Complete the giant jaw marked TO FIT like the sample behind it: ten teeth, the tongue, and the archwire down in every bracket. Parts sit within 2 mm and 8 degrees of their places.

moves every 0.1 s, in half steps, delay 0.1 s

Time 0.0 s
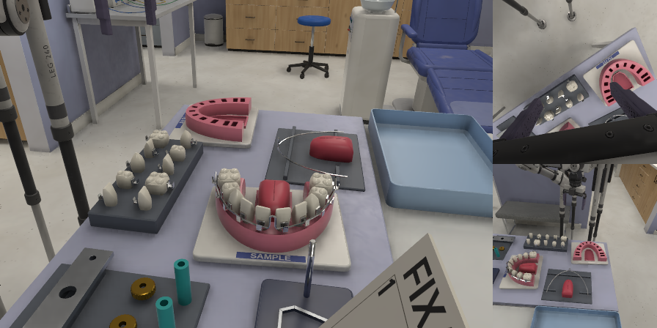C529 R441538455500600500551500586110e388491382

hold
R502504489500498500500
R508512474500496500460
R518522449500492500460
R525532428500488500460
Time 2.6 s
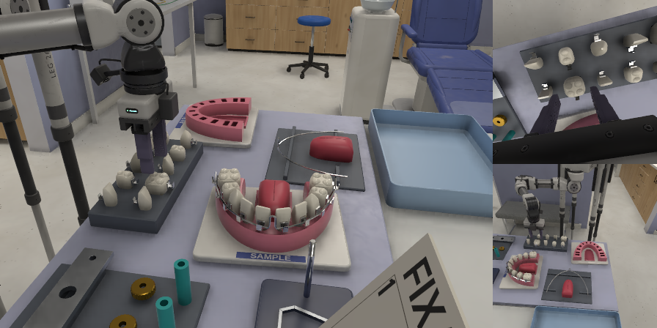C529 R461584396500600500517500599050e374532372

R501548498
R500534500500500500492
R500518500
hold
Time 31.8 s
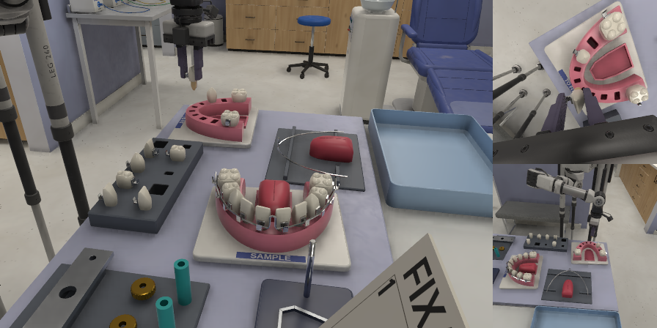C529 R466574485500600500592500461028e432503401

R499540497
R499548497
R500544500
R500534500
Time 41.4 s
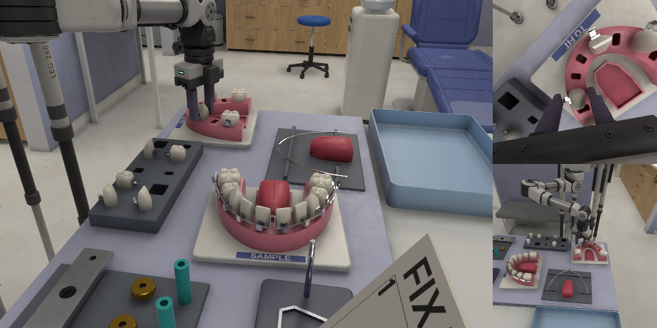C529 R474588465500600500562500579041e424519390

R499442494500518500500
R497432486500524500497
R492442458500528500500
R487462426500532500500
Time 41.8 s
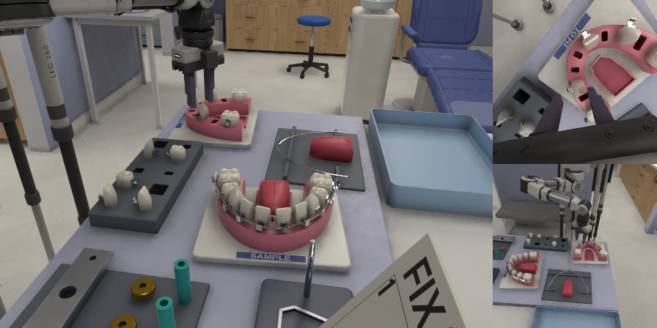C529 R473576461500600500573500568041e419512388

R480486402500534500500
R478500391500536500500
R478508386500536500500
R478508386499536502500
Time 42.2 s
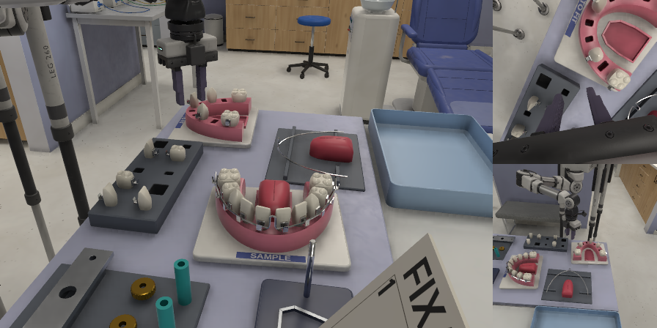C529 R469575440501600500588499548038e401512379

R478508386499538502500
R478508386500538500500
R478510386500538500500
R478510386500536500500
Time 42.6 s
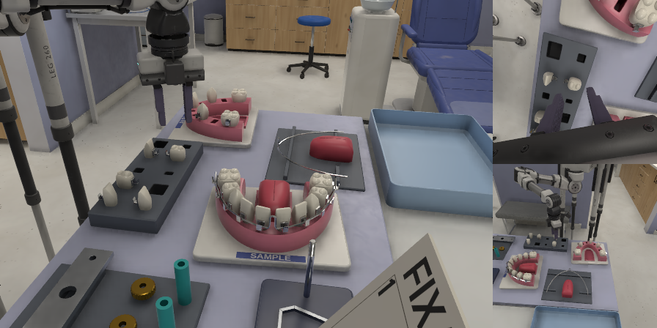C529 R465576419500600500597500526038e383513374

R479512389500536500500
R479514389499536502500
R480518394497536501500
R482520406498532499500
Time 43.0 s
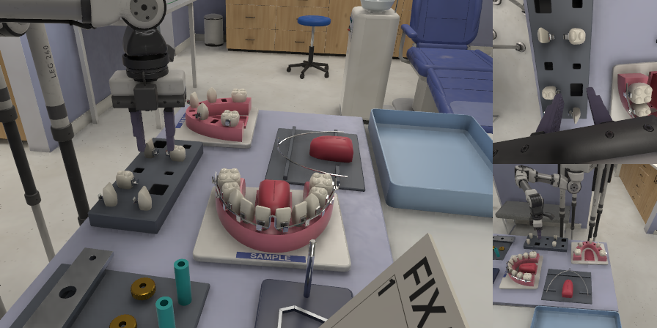C529 R460579396500600500600500500038e371515373

R486522428500524500500
R491518453500516500500
R496512478e494512498
R498504492498504499500
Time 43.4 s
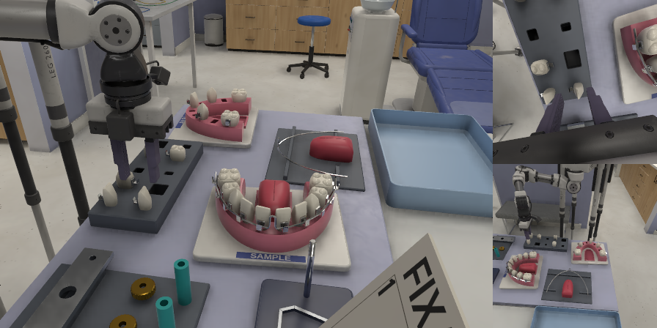C529 R458583382500600500599500484038e367517373

hold
hold
R502512501
R502526501
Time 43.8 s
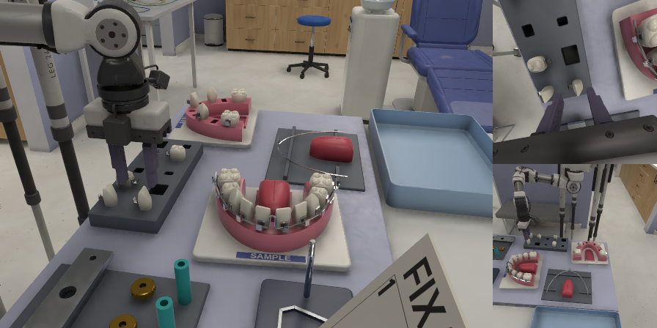C529 R458583382501600500599499483038e367518373

R502538501
R502542501499502502500
R501536503
R500526500500500500492
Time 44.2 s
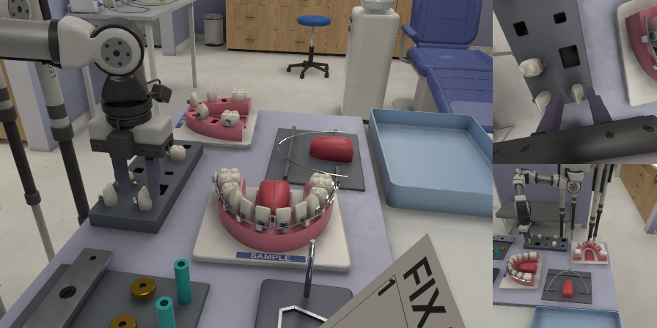C529 R458591382500600500598500482038e368521372

R500514500
R500506500
hold
hold
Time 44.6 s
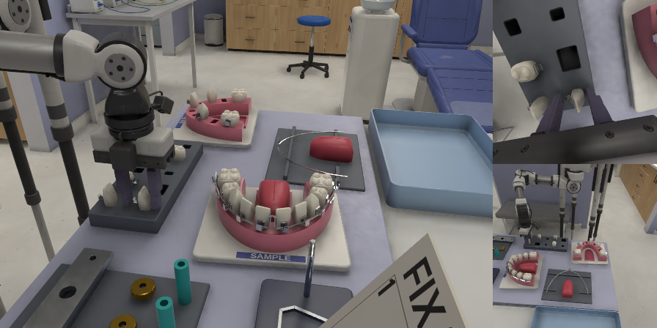C529 R458593382500600500598500482032e368522372

R500500500500500500492
hold
hold
hold
R500482500500500500492
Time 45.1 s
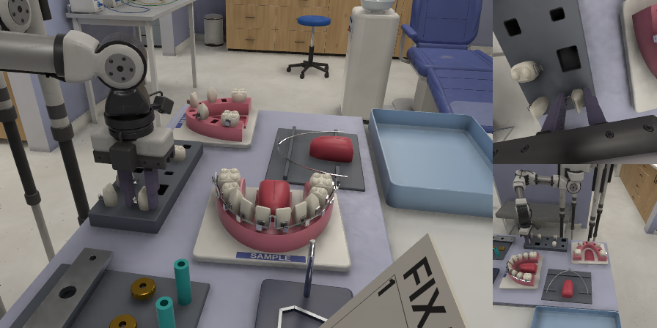C529 R458593382500600500598500482028e368522372

R500460500
R500434500500494500500
R499420502500486500500
R501416513500482500500
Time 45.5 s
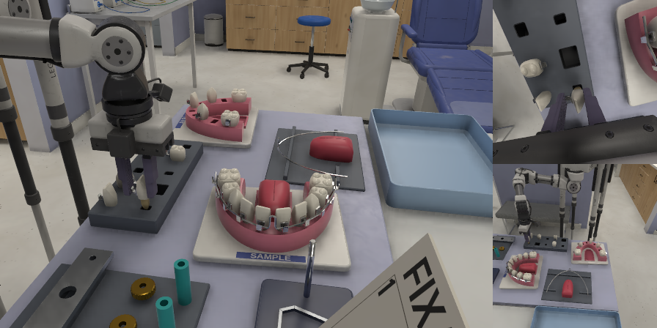C529 R458582382500600500599500487028e367516373

R504424529502480501500
R509446562502478501500
R510468592500476500500
R513486610500476500500
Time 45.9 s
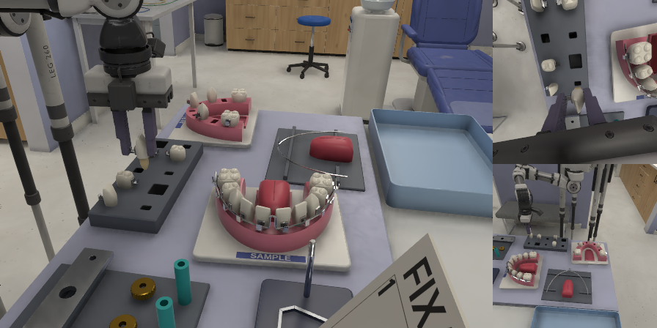C529 R459570394500600500600500502028e370510374

R514496615500476500500
R514500615502474501500
R514500615502474501500
R514500615500474500500
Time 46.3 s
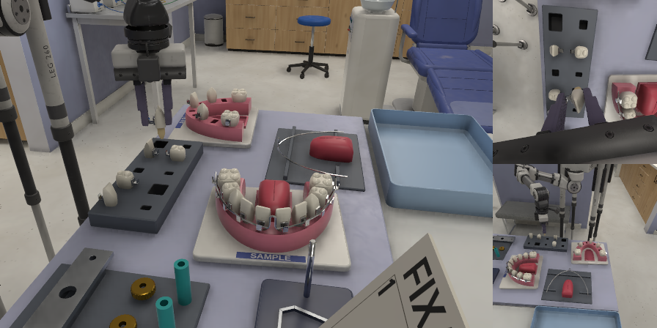C529 R462569418500600500598500520028e382508375

R514500615500476500500
R514500615502476501500
R515500614503474499500
R515502614501474498500
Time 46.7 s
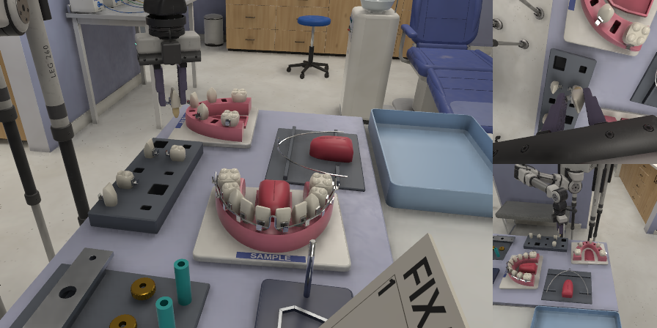C529 R465569442499600500593501538028e399507379

R513506613500474500500
R512510607500476500500
R511514597500478500500
R510514574501484498500
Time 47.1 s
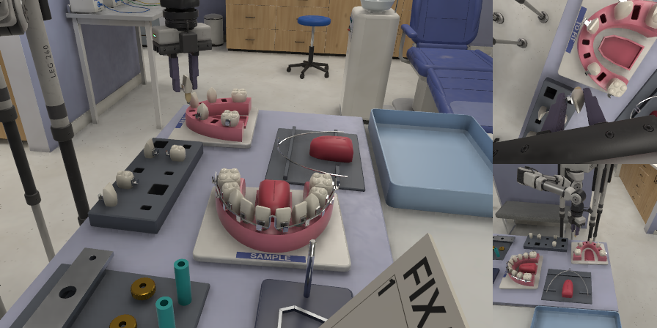C529 R467571462500600499586501551028e418506388

R507514551503488499500
R503508524
R500504507
hold
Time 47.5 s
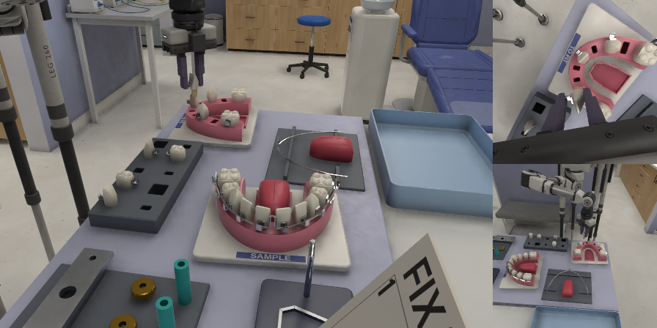C529 R468573471500600500582500558028e423507392

hold
R500512500
R498528499
R498542499
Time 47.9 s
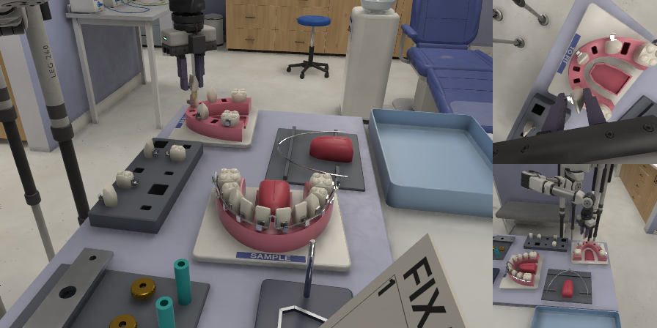C529 R468577471500600500582500557028e423509392

R498548499
R500542500
R500532500
R500526500
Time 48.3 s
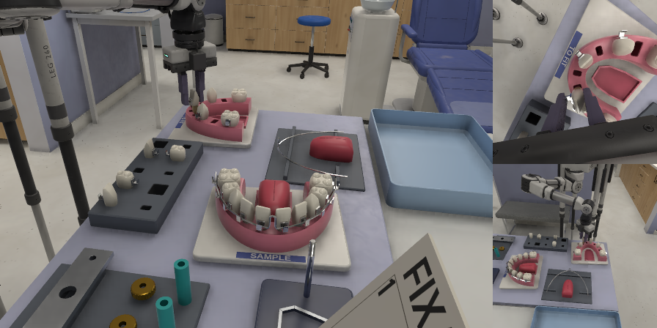C529 R468585470500600500582500557028e425513391

R498524499498500499510
R500522500500500500508
R500520500500500500500
R500512500
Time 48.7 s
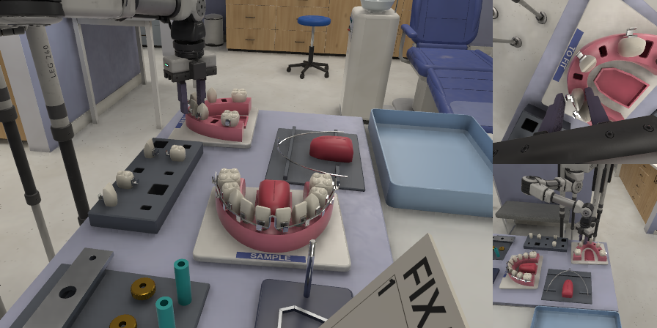C529 R468589470500600500582500557038e425515391

hold
hold
R500500500
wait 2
R500486500500504500500
R500468500500508500500
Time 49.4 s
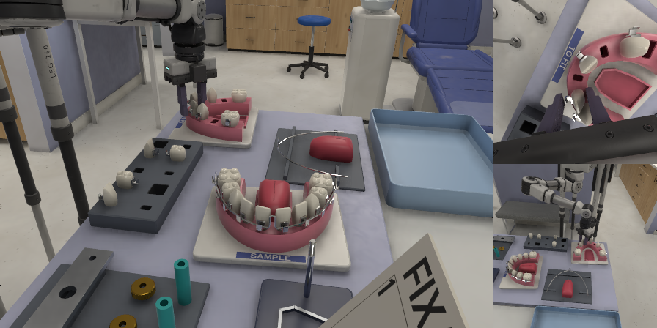C529 R468589470500600500582500557036e425515392

R499446497500514500500
R498434492500518500511
R494440469500520500500
R487456445500520500500
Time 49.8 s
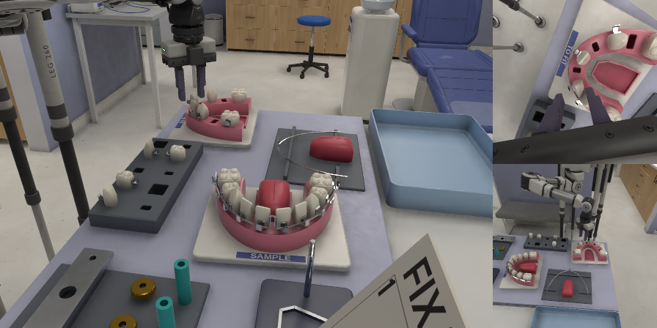C529 R467576466500600500589500545039e421508390

R477478419500524500500
R473494404500526500500
R472506399500528500500
R473508397499528502500
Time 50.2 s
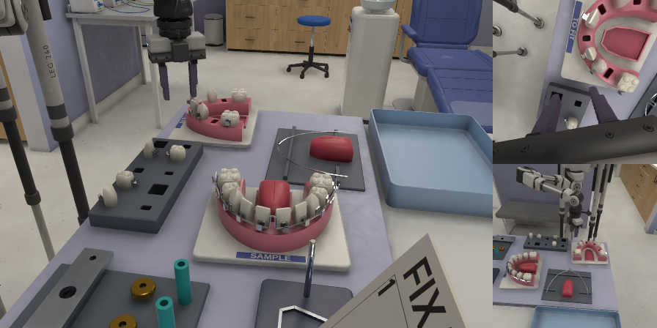C529 R461575447500600500596500528047e403507381

R470510398499528502500
R470510398500526500500
R470510398500526500500
R473510397500528500500
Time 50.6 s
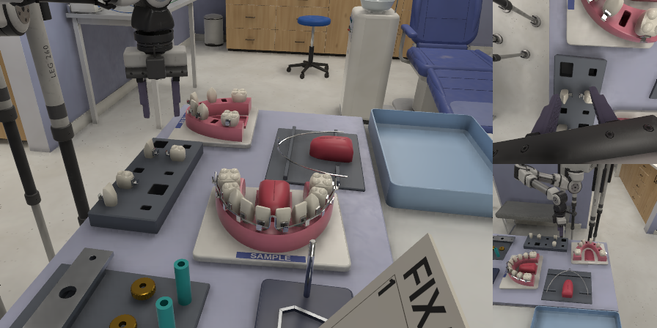C529 R455577425500600500600500509047e383509375

R473512397499528502500
R474514400497528501500
R475518406497526501500
R476520418500522500500
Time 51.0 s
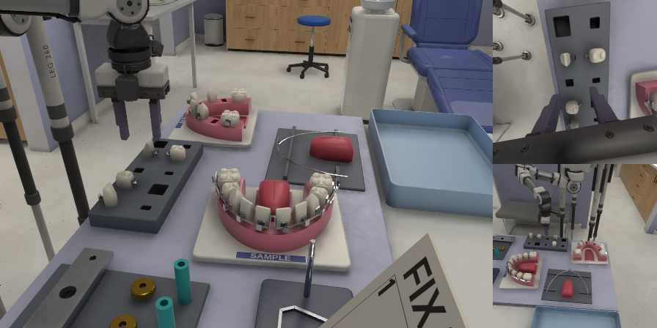C529 R450580405500600500599500489047e367511374

R484520438500516500500
R489518459500512500500
R496510481
hold
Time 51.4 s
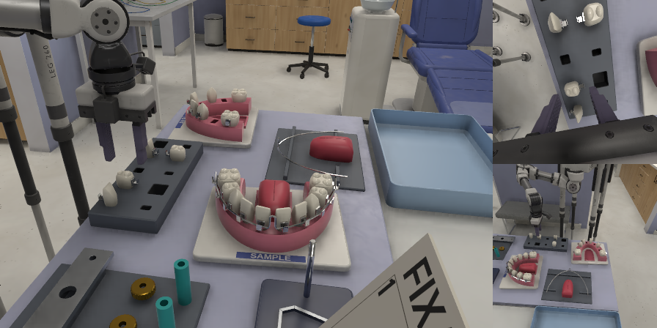C529 R448583398500600500598500482047e361513374

hold
R500512500
R498526499
R497540501500498500500
R497544501
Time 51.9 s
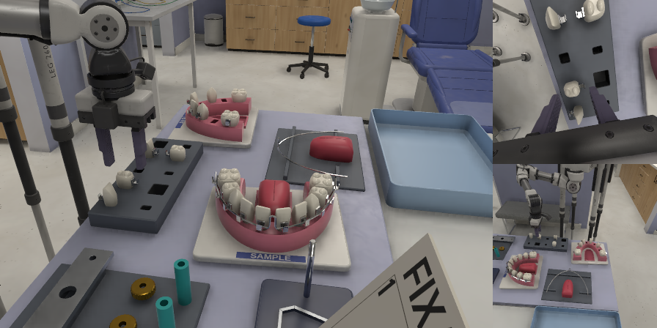C529 R448587398500600500598500483047e361515374

R500538500
R500526500498500499492
R500514500
R499506502500500500500
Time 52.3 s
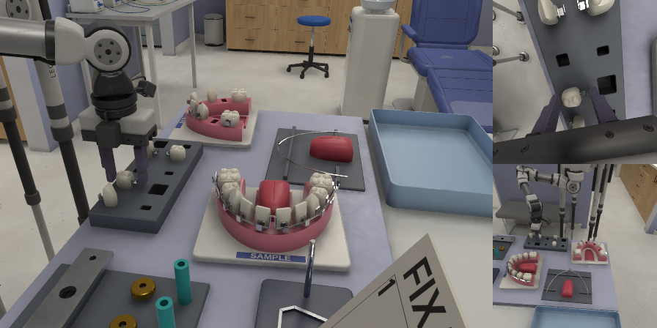C529 R448593398500600499599500483045e362518373

Re497512498
R500500500500500500492
hold
hold
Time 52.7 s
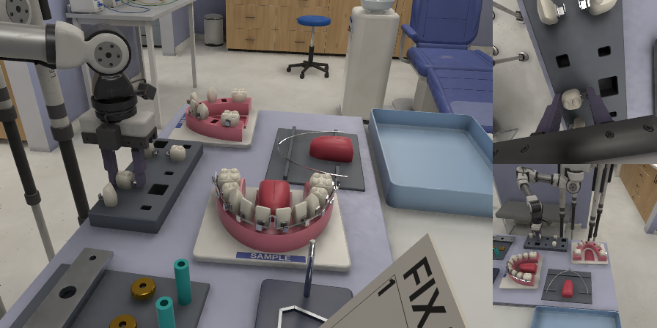C529 R448593398500600500599500483038e362519373

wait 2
R500482500
R500462500500502500500
R501444498500514500500
R500436500500526500500
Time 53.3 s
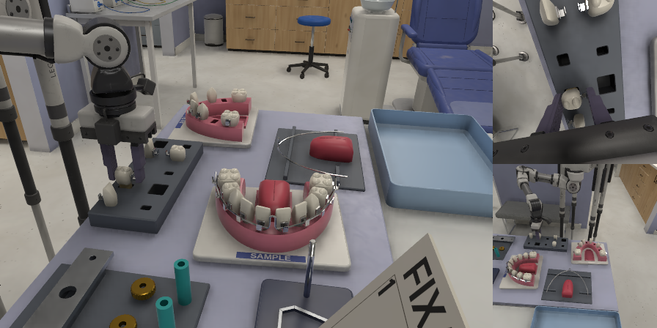C529 R448587398500600500598500480038e361516373

R502434501500534500500
R503436507500538500500
R509444518502540501500
R518452534502542501500
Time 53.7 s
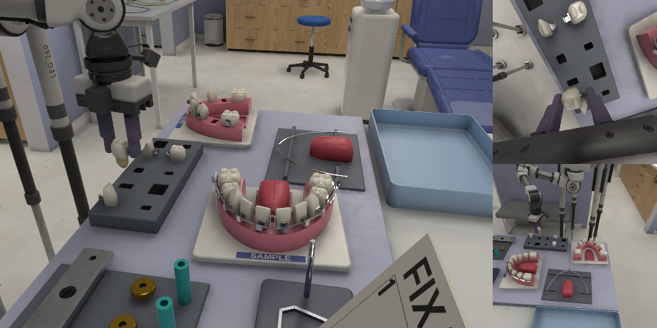C529 R448575399500600499591500458038e361508375

R526468547500542500500
R529482553500540500500
R530492556500540500500
R530498559500540500500
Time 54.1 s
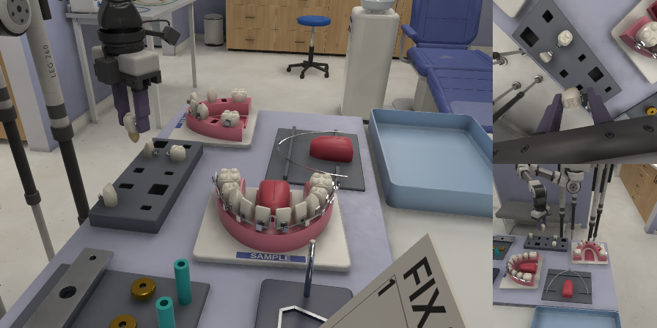C529 R453569408500600500575500434038e370502376

R530500559500540500500e558506500
R530500559500540500500e559516499
R531500557500542500500
R532500560500542500500
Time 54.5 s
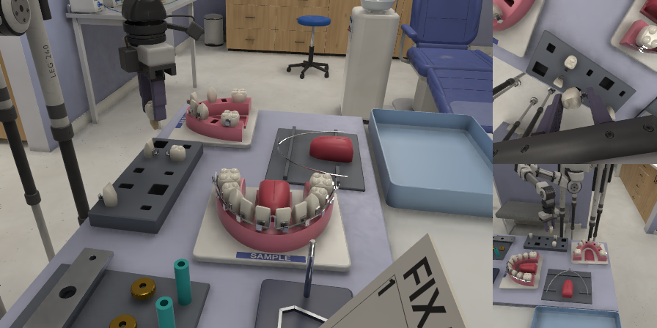C529 R460569422499600500549500413038e382502377

R532500560501540498500e559492513
R530500559501540498500e559514509
R531500557500542500500e563516511
R531502557500542500500
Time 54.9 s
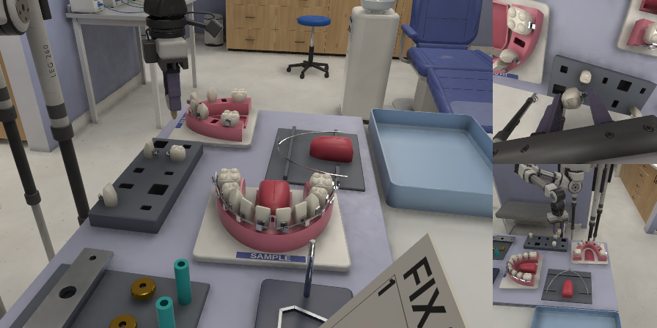C529 R467569435500600500522500402038e395503379

R531502557500540500500
R530502559500540500500
R530504559498540499500e562510523
R530506559498540499500e563524521
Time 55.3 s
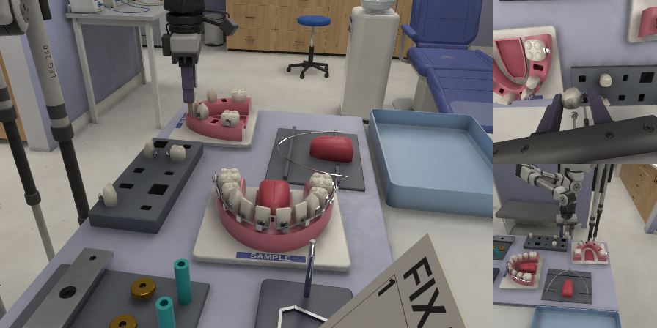C529 R473569447500600500493500400038e408501385

R531508557500542500500e560516526
R530510556501540498500
R525512548501534498500
R520514538500528500500
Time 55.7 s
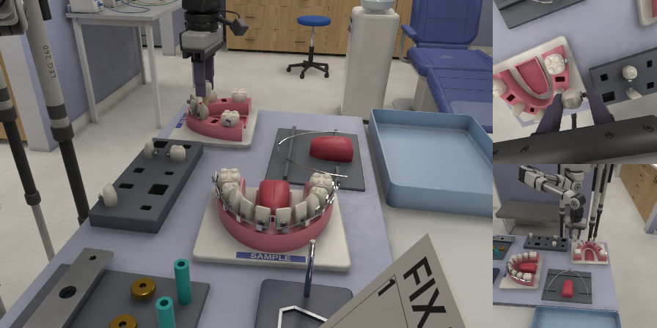C529 R478571457500600500469500405038e419503391

R511510522500518500500
hold
hold
hold
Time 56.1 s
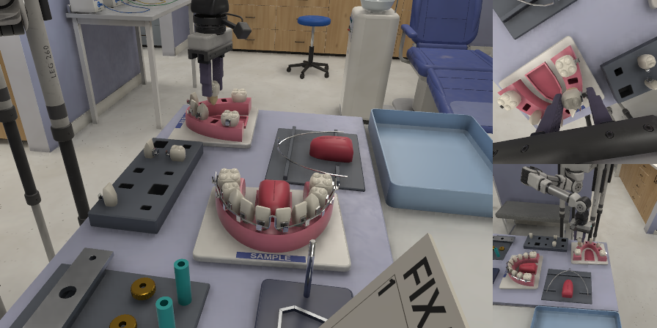C529 R481573461500600500459500409038e422503393

R500512500
R500528500
R500542500
R500546500
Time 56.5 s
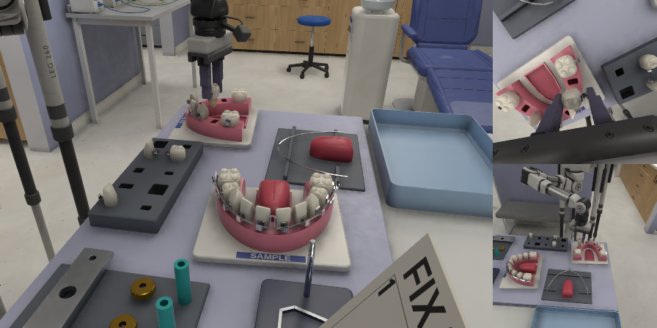C529 R481578461500600500459500409038e423505392

R502540501
R500532500
R500526500
R500524500500500500510
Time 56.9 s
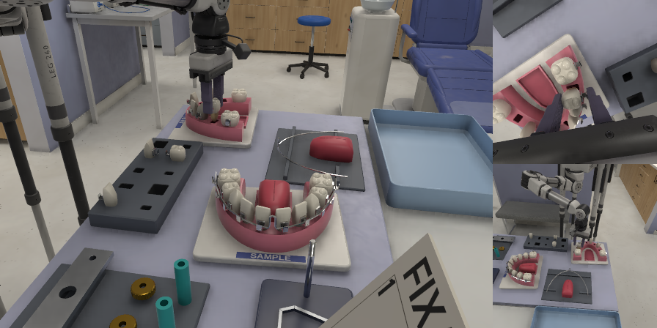C529 R481585461500600500459500409038e424508392

R500522500500500500508
R499522502
hold
R499504502
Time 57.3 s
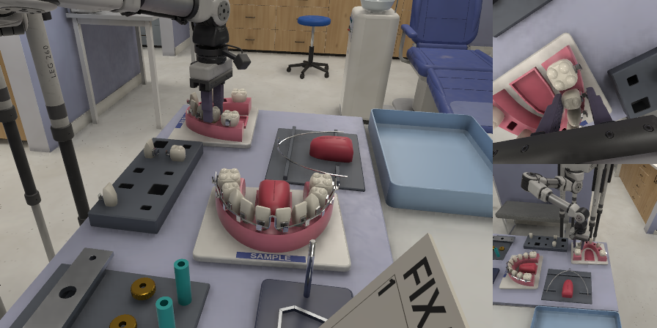C529 R481589461500600500459500409048e425510392

R500500500
hold
hold
hold
R500482500500506500500
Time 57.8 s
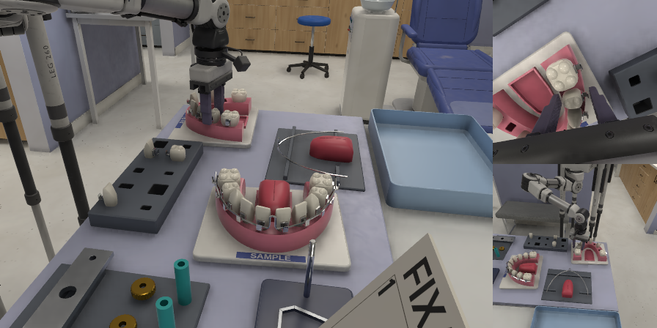C529 R481589461500600500459500409046e425510392

R500464500500514500500
R498444496500522500500
R495434487500528500492
R483442464500532500500
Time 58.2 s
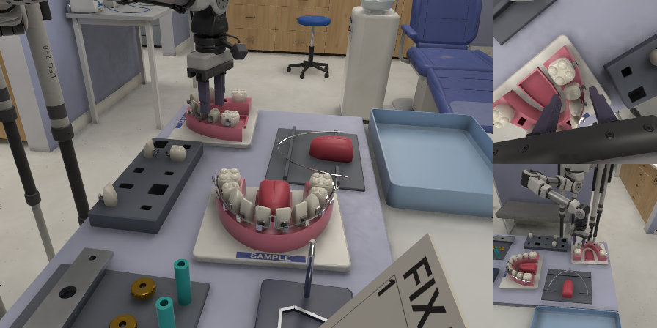C529 R480577459500600500444500417046e422504392

R471460439500534500500
R462482421499536502500
R457496413499538502500e417500456
R454506411500538500500e414532449
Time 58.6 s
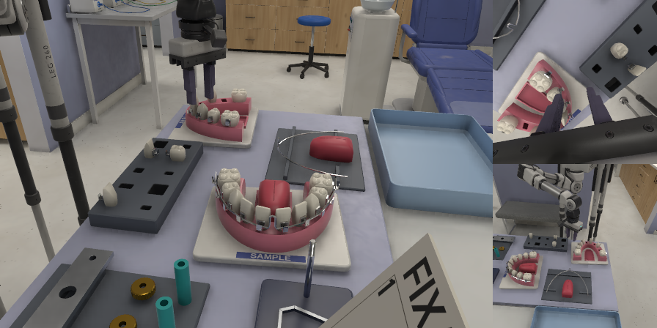C529 R472574443500600499424500435038e407501385

R455508409500540500500e410534454
R456508408500540500500e410520465
R455506409499538502500e408500476
R455506409500538500500e412500484
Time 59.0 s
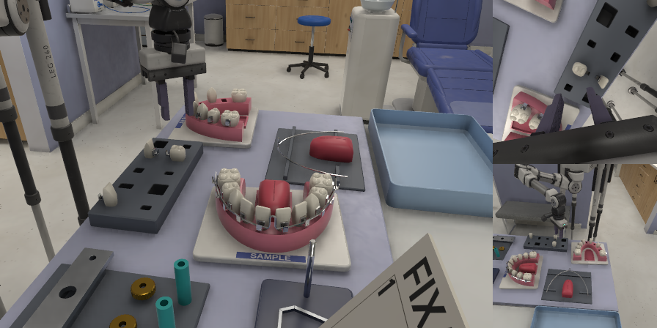C529 R464575426500600500411500455038e388505377

R455508409500538500500
R455508409500538500500
R455508409499538502500
R455510409499540502500
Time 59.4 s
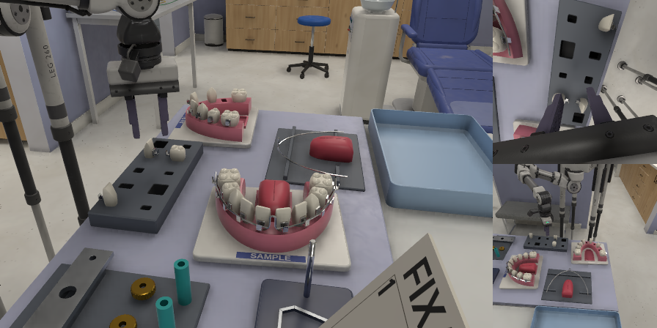C529 R453577405500600500401500485038e370505375

R456514412500540500500
R459518414500538500500
R462520421500534500500
R471520439499526502500
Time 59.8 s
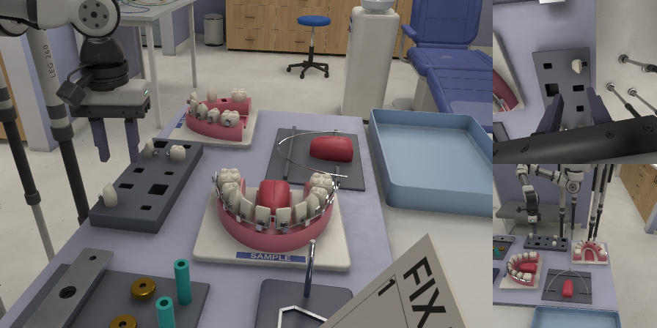C529 R446580390500600500400500508038e357506376

R479518459499518502500
R489512481500510500500
hold
hold
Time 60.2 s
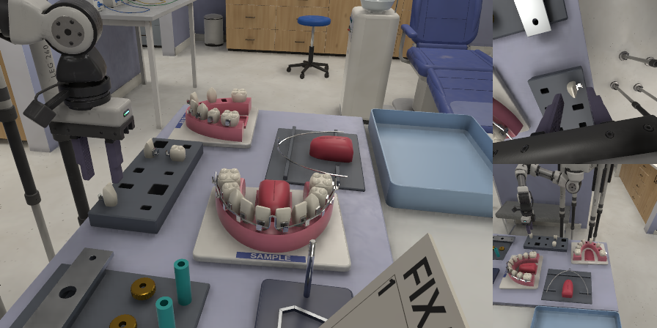C529 R443583384500600500401500517038e354507376

hold
hold
R502512501
R502526501
R502540501
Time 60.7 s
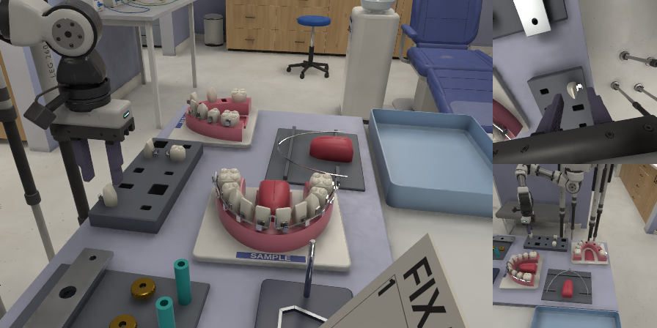C529 R443585384500600500401500517038e354508376

R502542501
R500536500
R500524500498500499492
R500514500
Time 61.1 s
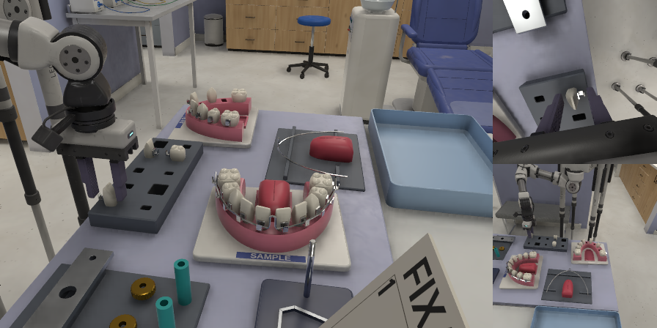C529 R443592384500600500401500517038e355512375

hold
R500502500
R500500500500500500492
hold
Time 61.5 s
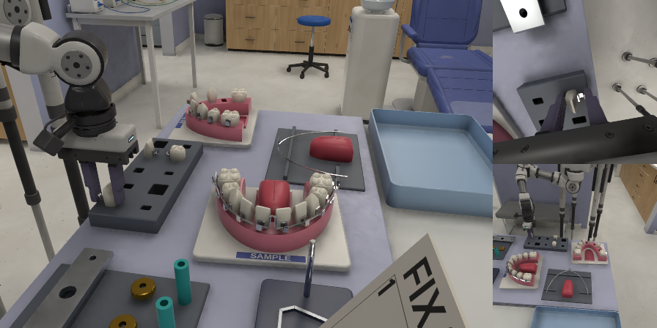C529 R443593384500600500401500517028e355512375

R500500500500500500492
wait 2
R500484500
R500464500
R500438500500498500500e493476507
